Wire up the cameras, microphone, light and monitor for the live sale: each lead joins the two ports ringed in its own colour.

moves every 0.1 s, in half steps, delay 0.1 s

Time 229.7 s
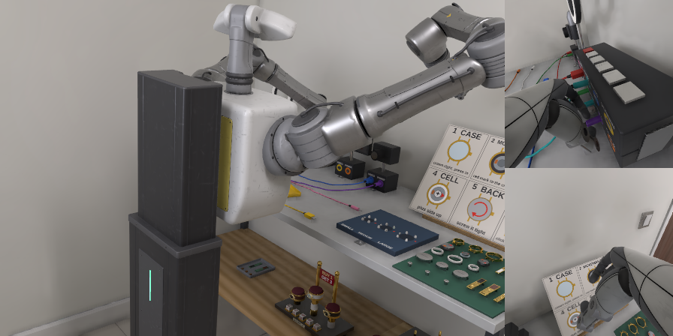C519 R640568620506581558599500489022t515524622i517577624m507547580r489544571e618528507 L563660751530592525562501422008t517466622i518431623m507453575r489457568e496562705

L489500494505502491500m500500505
L489502494505500491500i500500501r500500502
L489502494506500489500t500499500i500502501m500500502
L489500494508500490500i500503501
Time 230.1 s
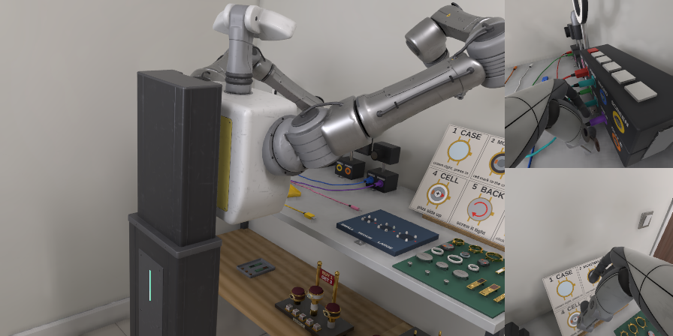C519 R640568620506581558599500489022t515524622i517577624m507547580r489544571e618528507 L562660751536589528562500421008t517466622i518430624m507453579r489457571e494561705

L490500492507500492500i500503500
L492500493505500491500e503498499
L494500494505500491500e503498499
hold
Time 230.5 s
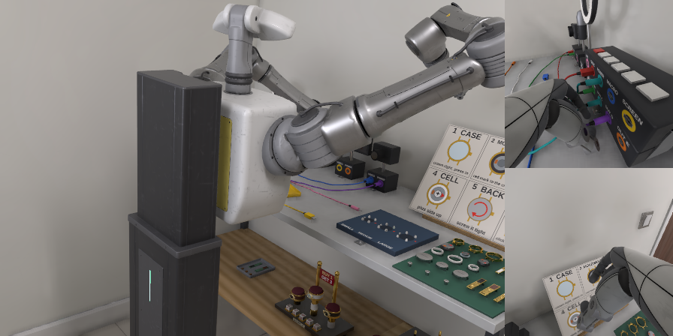C519 R640568620506581558599500489022t515524622i517577624m507547580r489544571e618528507 L560660750541585532562500421006t517465622i518432624m507453580r489457571e492560705

hold
L499498497
hold
Rt500501500i500499500 Lt500501500
Rt500502500i500498500 Lt499504500i499496500
Rt501511498i502489497m500500498r500500499 Lt499507500i499494500
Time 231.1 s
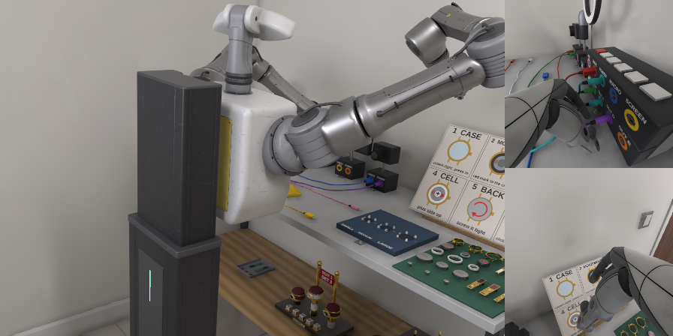C519 R640568620506581558599500489021t515525622i517576624m507547580r489544571e618528507 L560660750543584533562500421008t517466622i518432624m507453580r489457571e492560705

Rt500502500i500498500m499500500r500500501
Rm500500501r500500501 L496496499
R485508514500496500500 L490482492
R466522533500492500500 L480462485
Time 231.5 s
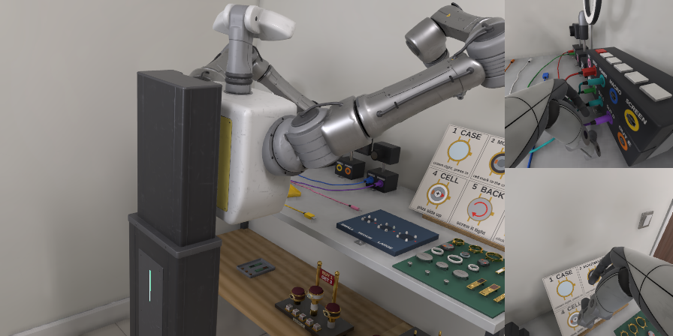C519 R639569621506581558600500490017t516527622i517574624m507547580r489544572e618528508 L560659749543584533562500421016t516472622i517427624m507453580r489457571e491559705

R451536551500488500500 L468444481501496498500
R441544560500486500500 L460436482501492498500
R438548564500484500500 L453434490502480501500
R438546564500484500500 L447436501502470501500
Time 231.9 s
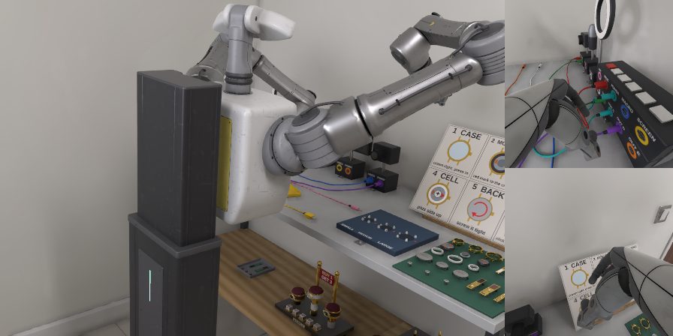C519 R628578633500582558600500500017t516527622i517574624m507547580r489544572e620528520 L552647746541584537567500426016t516472622i517427624m507453580r489457571e483551705

R438546564500484500500e504508575 L452448511501464498500
R438546564502484501500e500508576 L458464519501462498500
R438546564502484501500 L462476525502460501500
R441548562502484501500 L465478528502460501500
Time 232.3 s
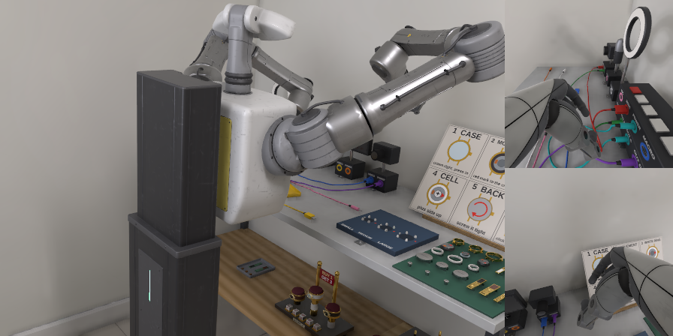C519 R614588647493582557599500511017t516527622i517574624m507547580r489544572e621530536 L542638751531583547584500446016t516472622i517427624m507453580r489457571e480548705

R441548562500484500500 L468480527503460499500
R439546562500486500500 L466480526503462499500
R439544562502484501500 L466478524504462501500
R439546562502484501500 L466476524504462501500
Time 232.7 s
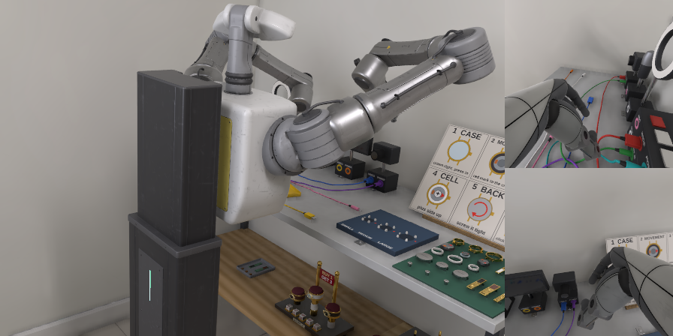C519 R602598662487582556597500522017t516527622i517574624m507547580r489544572e619535552 L534635757516582555596500472016t516472622i517427624m507453580r489457571e481550705

R441548560502484501500e480526578 L473476518503468499500
R441546562502484501500e476526576 L477480513503478499500
R439546562500484500500e479538575 L485486507502488501500
R441546560501486498500e477544573
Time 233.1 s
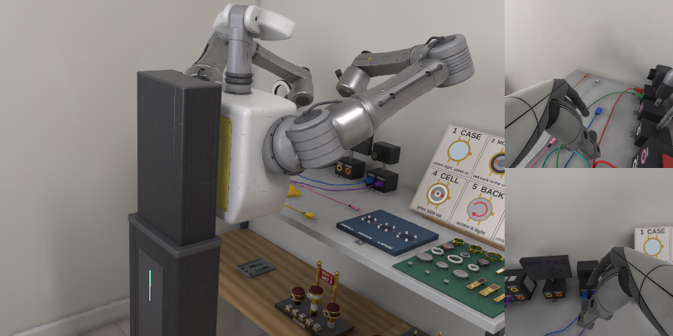C519 R587610677480582554594500535017t516527622i517574624m507547580r489544572e615540568 L529631761506581558599500489016t516472622i517427624m507453580r489457571e482550705

R441546560503486499500e474544571 Le513500498
R441546562502484501500e471544568
R441546562502484501500
R441546562502484501500
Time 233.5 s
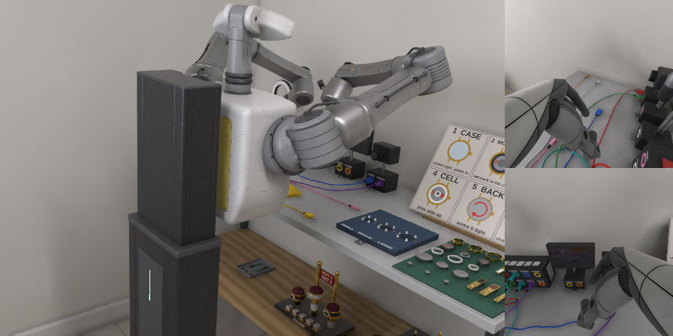C519 R574621691474582551589500545017t516527622i517574624m507547580r489544572e609549583 L529631761506581558599500489016t516472622i517427624m507453580r489457571e482550704

R441544562502484501500
R443544561502486501500
R451538551503488499500
R462528538503490499500
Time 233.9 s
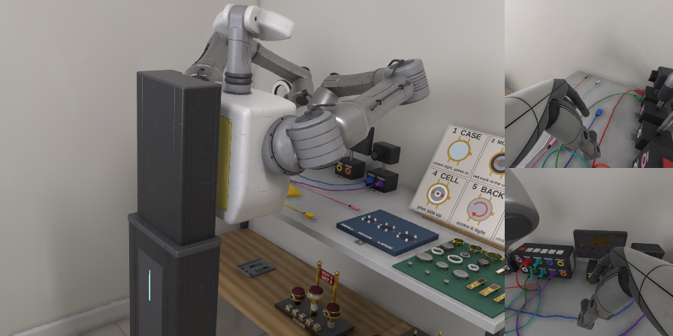C519 R564629702469582549585500553017t516527622i517574624m507547580r489544572e600558594 L529631761506581558599500489016t516472622i517427624m507453580r489457571e482550704

R480514521
R494502506502498501500 L499496496
hold
hold
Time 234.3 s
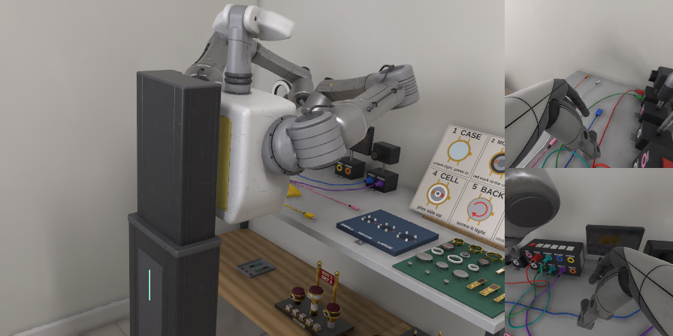C519 R561631706468581548583500556017t516527622i517574624m507547580r489544572e598561597 L529631761506581558599500489016t516472622i517427624m507453580r489457571e482549704

hold
hold
R501498496
R503498492
R504498493
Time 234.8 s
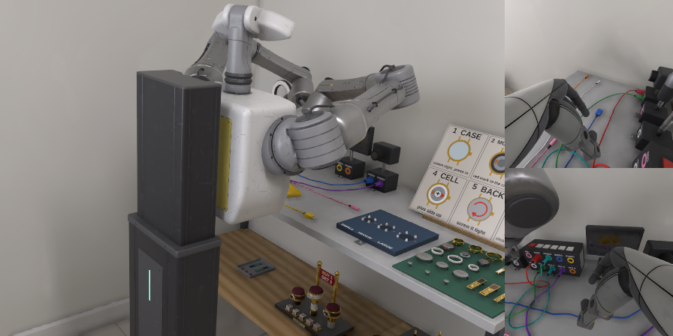C519 R561631705468581548583500556017t516527622i517574624m507547580r489544572e599561597 L529631761506581558599500489016t516472622i517427624m507453580r489457571e482549704

hold
hold
hold
B500501500
B500506500
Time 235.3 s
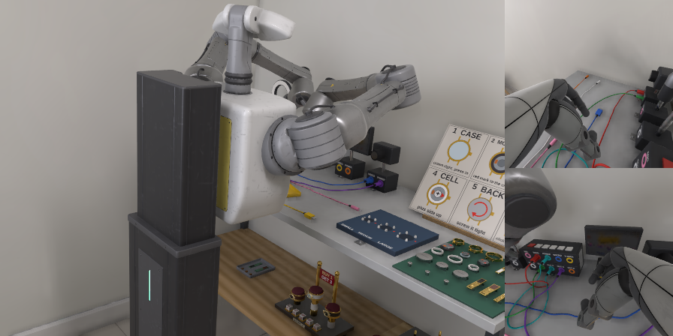C519 R562631705468581548583500556017t516527622i517574624m507547580r489544572e599561596 L529631761506581558599500489016t516472622i517427624m507453580r489457571e482549705

B500515500
B500524500
B500533500
B500542500
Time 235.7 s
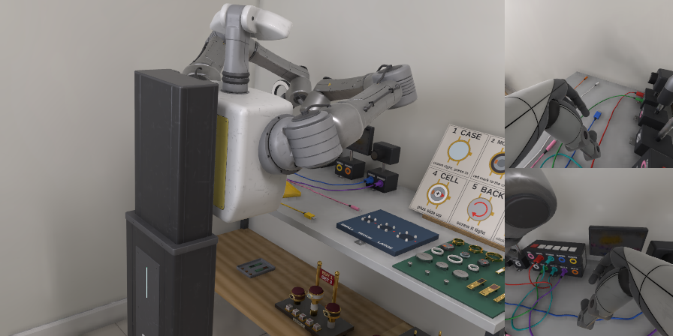C519 R558631711468581549583500556017t516527622i517574624m507547580r489544572e593561604 L525631767506581558599500489016t516472622i517427624m507453580r489457571e477550712

B501549499
B501554499
B500558500
R499498496 B500562500
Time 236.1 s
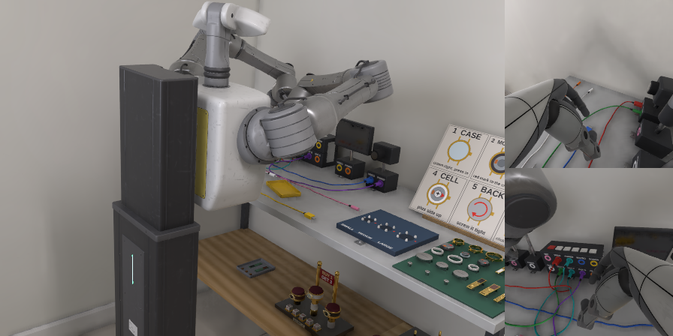C519 R545631728468581548583500556017t516527622i517574624m507547580r489544572e579561621 L512631784506581558599500489016t516472622i517427624m507453580r489457571e463550729

B500564500
B500564500
B500562500
B501559500
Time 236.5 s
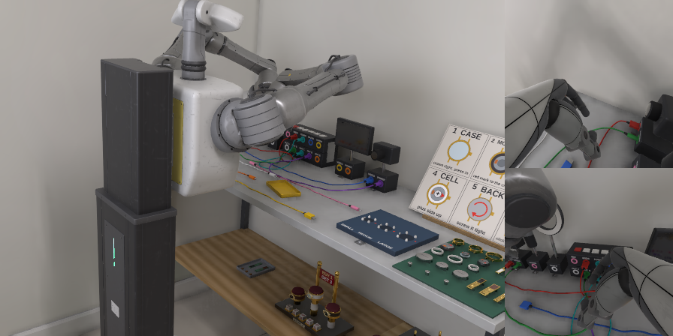C519 R526631751468581548583500555017t516527622i517574624m507547580r489544572e563561642 L493631807507581558599500489016t516472622i517427624m507453580r489457571e447550751

B501556500
B500550500
B500543500
B500535500
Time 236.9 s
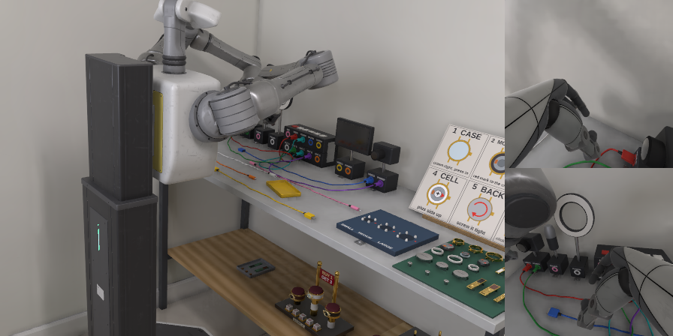C519 R514631767468581548583500555017t516527622i517574624m507547580r489544572e550561659 L482631823507581558599500489016t516472622i517427624m507453580r489457571e434549768

B500527500
B500518500
B500509500
hold
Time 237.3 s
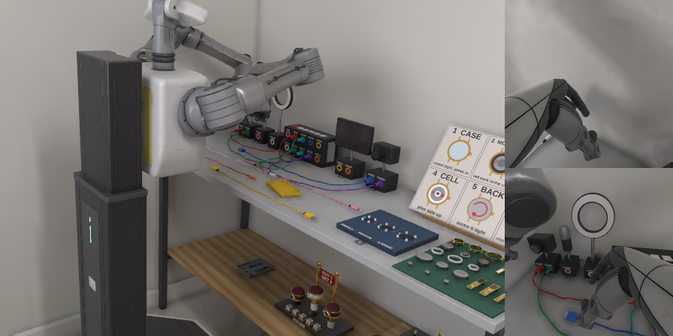C519 R508631775468581548583500555017t516527622i517574624m507547580r489544572e545561666 L475631831507581558599500489016t516472622i517427624m507453580r489457571e429549774

hold
hold
hold
hold
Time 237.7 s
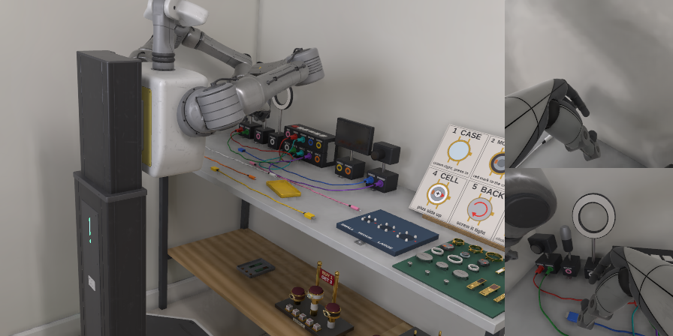C519 R508631774468581549583500555017t516527622i517574624m507547580r489544572e545561666 L476631830506581558599500489016t516472622i517427624m507453580r489457571e429549774

hold
hold
hold
R499518496
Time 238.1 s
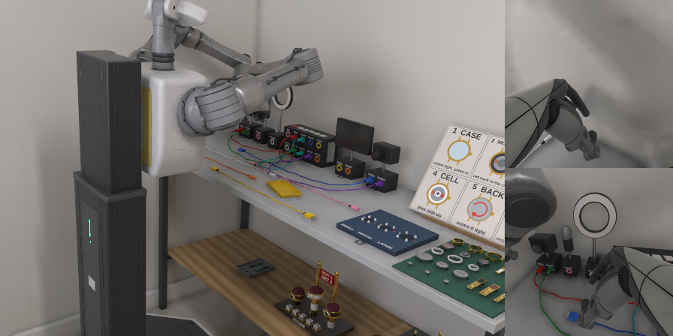C519 R508631775468581549583500555017t516527622i517574624m507547580r489544572e545561666 L475631831506581558599500489016t516472622i517427624m507453580r489457571e429549774

R501542496 L499498497
R501562498
R501570496
R501574496
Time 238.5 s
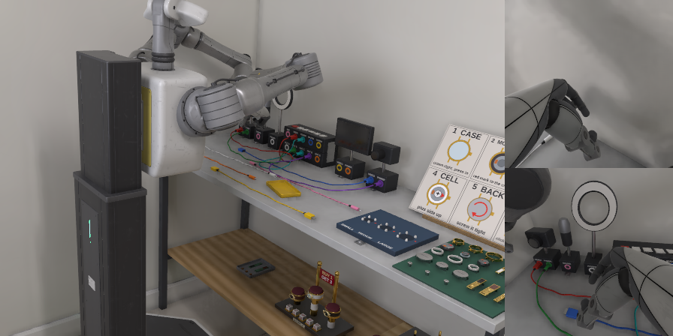C519 R508641775468581548583500556017t516527622i517574624m507547580r489544572e545568668 L475631831506581558599500489016t516472622i517427624m507453580r489457571e429550774

R504570495
R502558494
R501542496
R501520498
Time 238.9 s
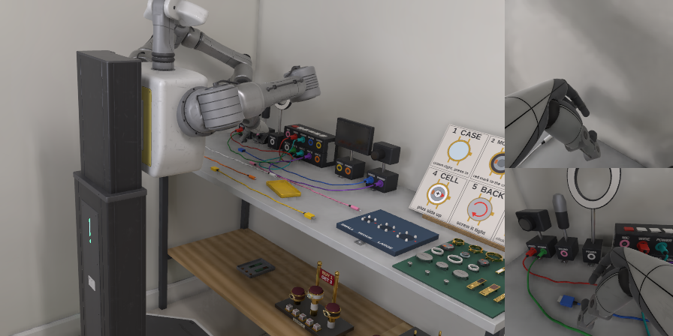C519 R509655774468581548583500556017t516527622i517574624m507547580r489544572e544577669 L475631831507581558599500489016t516472622i517427624m507453580r489457571e429549774

hold
R499498496
hold
R496500499
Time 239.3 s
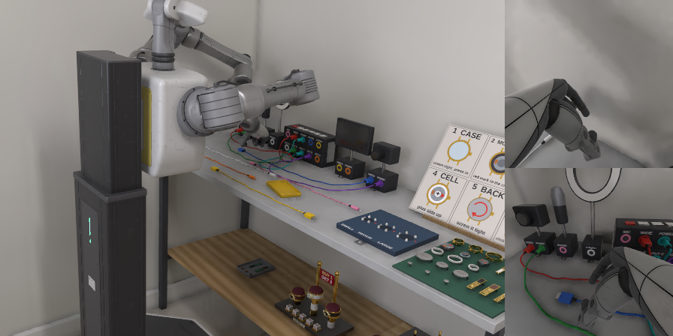C519 R509657774468581549583500555017t516527622i517574624m507547580r489544572e544578669 L475631831507581558599500489016t516472622i517427624m507453580r489457571e429550774

R485508514500498500500t500501500i500499500
R473518531500496500500
R468524538500496500500
R470528532500496500500
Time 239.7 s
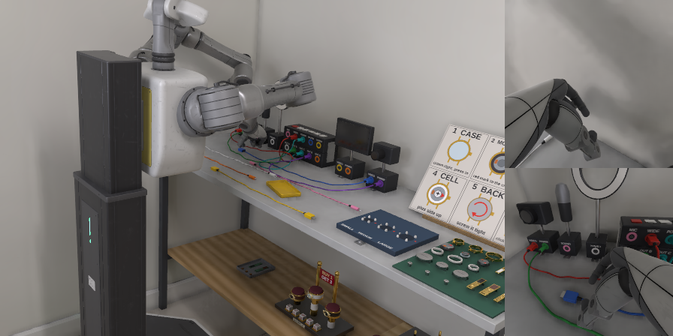C519 R505660779467581548582500557016t516528622i517574624m507547580r489544572e538582673 L475631831506581558599500489016t516472622i517427624m507453580r489457571e429550774

R481532519
R492530506
R499520497
hold
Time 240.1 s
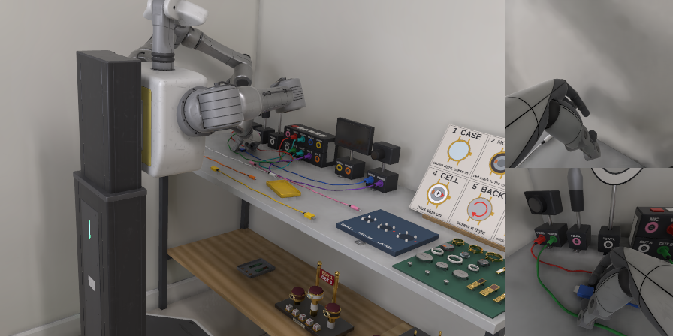C519 R502666783466581547581500558016t516528622i517574623m507547580r489544572e534587675 L475631831507581558599500489016t516472622i517427624m507453580r489457571e429549774

hold
hold
Rt500501501i500499501
Rt500504501i500496501
Ri500495500
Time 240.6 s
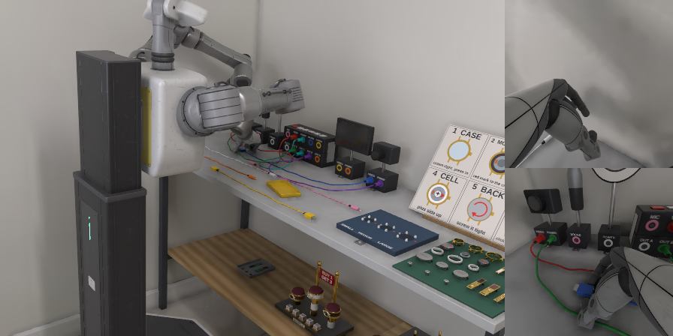C519 R502666783466581547581500558015t516529622i518573624m507547580r489544572e534587675 L475631831506581558599500489016t516472622i517427624m507453580r489457571e429550774

Rt501504500i501495500
Rt501505500i501495500
Ri501495500
Rt500499500i499500500
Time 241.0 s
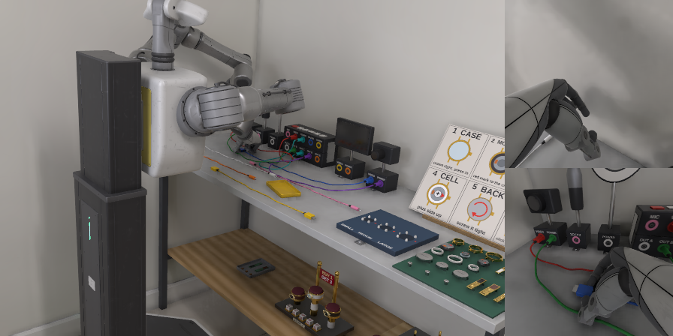C519 R502666783466581547581500558007t517533622i519567624m507547580r489544572e534587675 L475631831506581558599500489016t516472622i517427624m507453580r489457571e429550774

Rt500503499i500496498m500500499r500500499
Rt501508498i501492497m500500496r500500497
Rt501511498i502489496
Rt501511498m500500496r500500497
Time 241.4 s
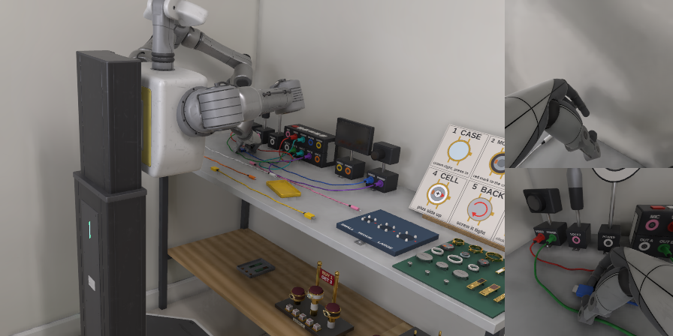C519 R502667783466581547581500558006t517534621i519565623m507547578r489544570e534587675 L475631831507581558599500489016t516472622i517427624m507453580r489457571e429550774

R501494498t501510498m500500497r500500497
R501486498t501510498m500500497r500500497
R501478498t500509498i501491497m500500497r500500497
R499474496t500505499i500494498m500500497r500501497
